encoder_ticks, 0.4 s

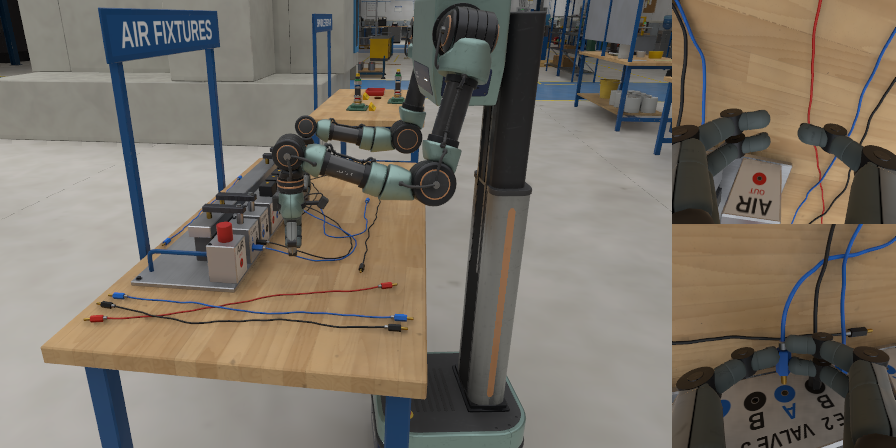R joints 5 0 97 14 -99 -78, 454 -181 37, 4 24 -97, 17 95 25, 6, tips 0 -13 130, 12 9 130, -12 11 131. L joints 9 12 100 12 -108 -86, 459 300 80, 0 0 -100, -4 100 0, 23, tips 0 21 129, 12 -20 130, -12 -20 131. Torso joints 811. Base. Camera 375 1413 584, -1 -93 -37, -100 2 -1
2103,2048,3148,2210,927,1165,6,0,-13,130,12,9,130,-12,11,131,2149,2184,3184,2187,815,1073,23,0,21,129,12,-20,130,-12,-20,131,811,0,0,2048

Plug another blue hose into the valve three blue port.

2124,2053,3119,2215,929,1149,0,0,5,116,12,-5,121,-12,-6,120,2149,2183,3184,2187,815,1073,23,0,21,129,12,-20,131,-12,-20,131,811,0,0,2048
